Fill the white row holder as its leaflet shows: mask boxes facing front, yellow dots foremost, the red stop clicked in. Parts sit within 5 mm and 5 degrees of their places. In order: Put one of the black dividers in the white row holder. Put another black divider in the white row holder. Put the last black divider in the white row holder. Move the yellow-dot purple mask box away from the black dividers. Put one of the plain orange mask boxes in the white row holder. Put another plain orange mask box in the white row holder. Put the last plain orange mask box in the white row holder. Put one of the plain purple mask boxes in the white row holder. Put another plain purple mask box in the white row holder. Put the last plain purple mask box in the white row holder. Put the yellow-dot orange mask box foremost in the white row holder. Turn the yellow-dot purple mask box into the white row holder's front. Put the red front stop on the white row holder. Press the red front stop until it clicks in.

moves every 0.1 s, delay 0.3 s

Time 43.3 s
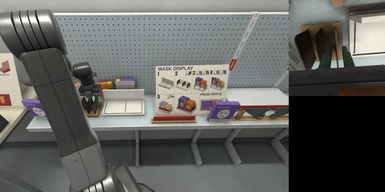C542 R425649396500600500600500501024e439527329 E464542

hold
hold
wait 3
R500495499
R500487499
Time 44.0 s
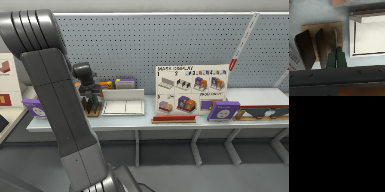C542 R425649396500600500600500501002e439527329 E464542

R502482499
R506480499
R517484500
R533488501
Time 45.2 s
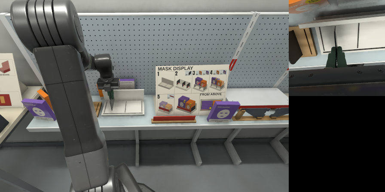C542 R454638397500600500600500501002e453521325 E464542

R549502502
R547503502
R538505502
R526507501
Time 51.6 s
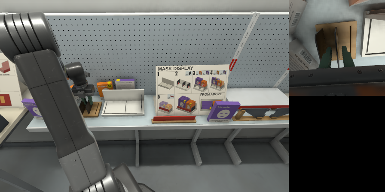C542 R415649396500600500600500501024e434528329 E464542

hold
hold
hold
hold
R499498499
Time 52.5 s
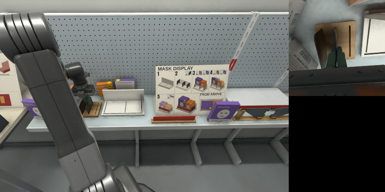C542 R415648395501600500600499501002e434528329 E464542

R531485502
R545491502
R552495503
R554498503
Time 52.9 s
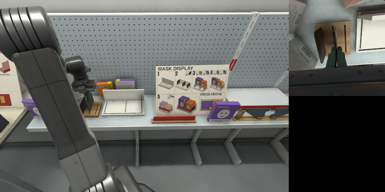C542 R419640396500600500600500501002e438525326 E464542

R555499503
R554500503
R552502503
R549504503
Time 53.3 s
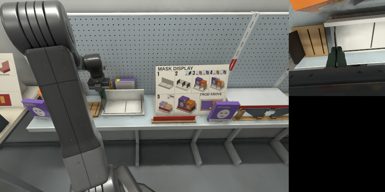C542 R442639397499600500600501501002e447522325 E464542

R537507502
R523508501
R510505500
hold
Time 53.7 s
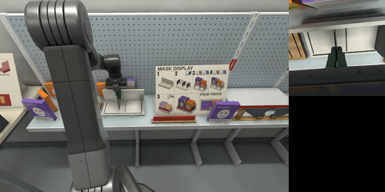C542 R463640399499600500600501501002e456522327 E464542

hold
hold
hold
R503502499
R506505499500499500500
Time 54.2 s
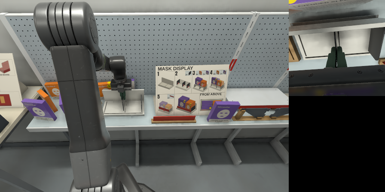C542 R468642399500600500600500501002e459523329 E464542

R505506498
R502504498
R500504499
R500505499
R500507499
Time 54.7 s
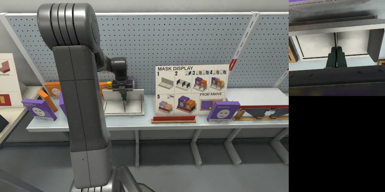C542 R469644399500600500600500502002e459524331 E464542

R500507499
R500506499
R500505499
hold
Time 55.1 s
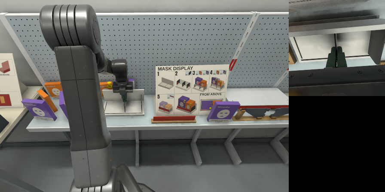C542 R469647399500600500600500502002e459525332 E464542

R500501499
hold
hold
R500501499500500500522
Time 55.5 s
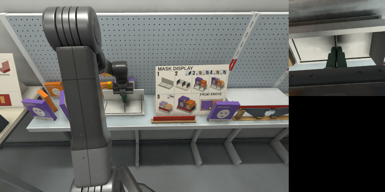C542 R469649399500600500600500502002e459526334 E464542

hold
hold
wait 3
R499493499
R499484499
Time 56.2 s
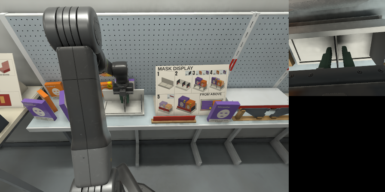C542 R469649399500600500600500502024e459526334 E464542

R495476498
R487473498
R473476498
R459484498
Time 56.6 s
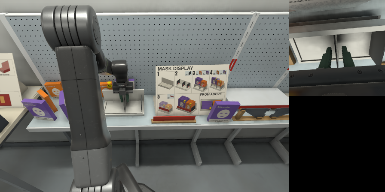C542 R469646399500600500600500502024e459525332 E464542

R451491498
R449495498
R449496497
R448498497
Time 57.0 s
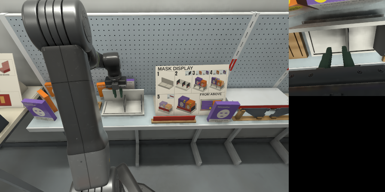C542 R458637399500600500600500502024e455522326 E464542

R448499497
R449499498
R450499498
R452499497
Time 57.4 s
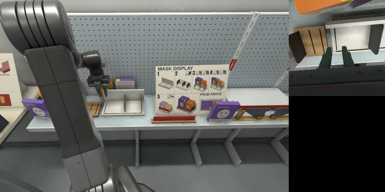C542 R436635399500600500600500502024e446522324 E464542

R460499497
R471499498
R483500499
R493499499
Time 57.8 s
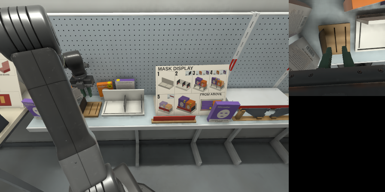C542 R414635398500600500600500502024e437525325 E464542

R499499499
hold
hold
hold
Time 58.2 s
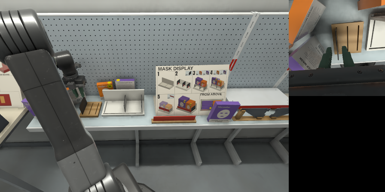C542 R405635398500600500600500502024e433526325 E464542

R501508500
R501517500500501500500
R501522500
R500522499
R500520499
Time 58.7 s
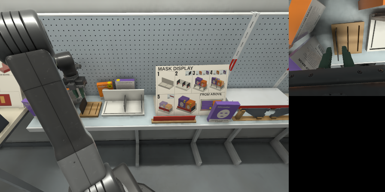C542 R405638398500600500600500502024e433527326 E464542

R501517499
R501509499
hold
hold
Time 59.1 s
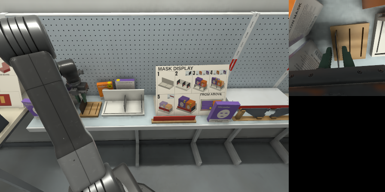C542 R406647398500600500600500501024e430530330 E464542

R500499499500500500476
hold
hold
hold
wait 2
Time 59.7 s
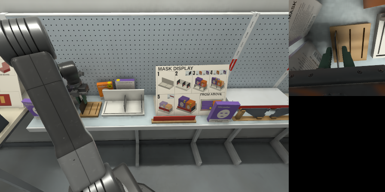C542 R406649398500600500600500501024e429531331 E464542

R500498500
R500492500
R500485499
R504484500
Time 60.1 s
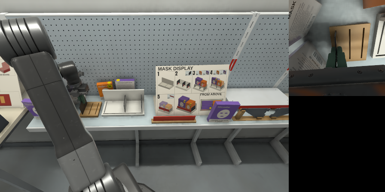C542 R406649398500600499600500501002e429531331 E464542

R510487500
R523492502
R535497503
R544499504
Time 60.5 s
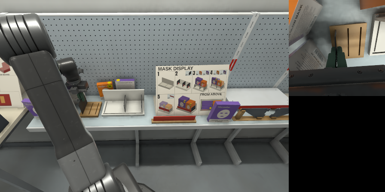C542 R407643398500600500600500501002e431529329 E464542

R546499504
R545499504
R541499503
R531499502
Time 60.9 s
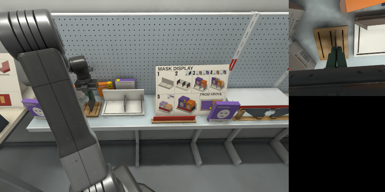C542 R422642400500600500600500501002e438527329 E464542

R521499501
R511500500
hold
hold
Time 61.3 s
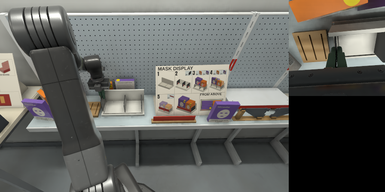C542 R438642401500600500600500501002e445525330 E464542

hold
R496502499
R493504498501499499500
R495504498
R499504498
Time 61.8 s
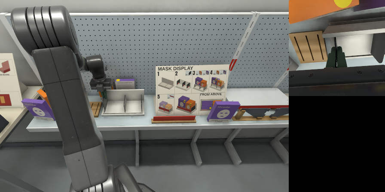C542 R440642401500600500600500501002e446525330 E464542

R501504499
R500505500
R500506500
R500508499
